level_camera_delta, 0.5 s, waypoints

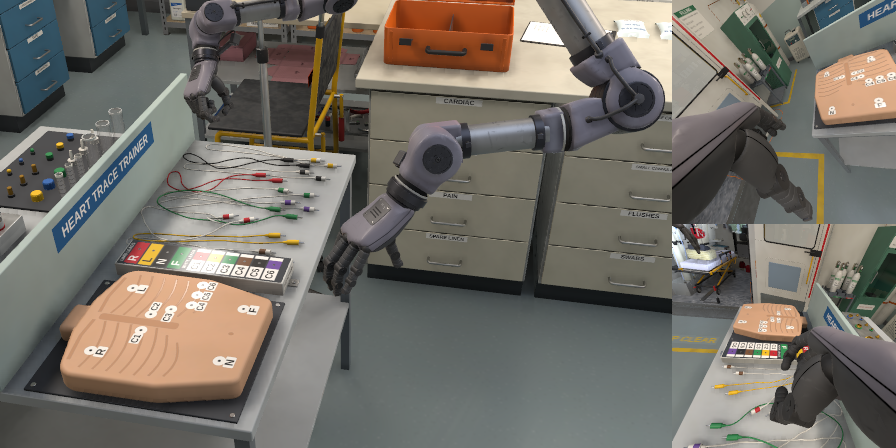R -272 781 1598, 41 89 -18, -51 6 -86, 12, tips 16 27 108, 23 65 109, 5 43 74, -11 40 65, -27 38 59. L 40 735 961, 0 100 0, 92 0 38, 96, tips 15 12 123, 26 -105 124, 5 -106 125, -16 -106 122, -40 -102 103. Base. Camera 1044, 0 56 83, 100 1 0

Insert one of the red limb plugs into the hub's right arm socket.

R507496510503497494499t499501501i500501501m500501500r500500501l500500499 L500500500500500500500 B500500500
